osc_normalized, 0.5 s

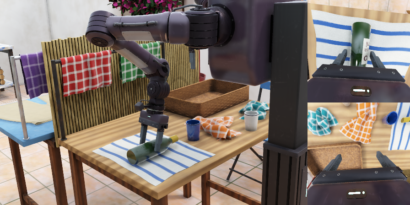R 426 -202 272, 0 0 -100, 0 100 0, 110. L 326 220 51, 0 28 -96, 100 0 0, 72. Camera -588 998 583, 72 -63 -29, -67 -74 -5

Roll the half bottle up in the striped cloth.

[-0.002, 0.002, 0.001, 0.000, 0.000, 0.000, -1.00, -0.296, 0.172, 0.217, -0.285, -0.003, 0.001, 0.18]
